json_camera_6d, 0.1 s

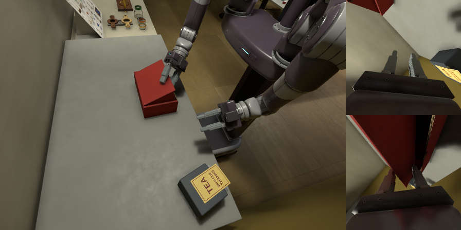R -24 -145 703, -41 91 7, 66 24 71, 46. L 103 29 561, -95 29 12, 30 95 5, 34. Base. Camera 615, 9 -57 -81
{"right": {"position": [-0.024, -0.145, 0.703], "rotation": [-0.628, -0.341, 0.700, 0.661, 0.242, 0.710], "gripper": 0.046}, "left": {"position": [0.103, 0.029, 0.561], "rotation": [0.102, -0.085, 0.991, 0.298, 0.953, 0.051], "gripper": 0.034}, "base": [0.000, 0.000, 0.000]}

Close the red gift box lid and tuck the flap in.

{"right": {"position": [-0.023, -0.144, 0.703], "rotation": [-0.570, -0.318, 0.758, 0.759, 0.148, 0.634], "gripper": 0.045}, "left": {"position": [0.128, 0.059, 0.550], "rotation": [0.021, -0.280, 0.960, 0.363, 0.896, 0.254], "gripper": 0.034}, "base": [0.000, 0.000, 0.000]}
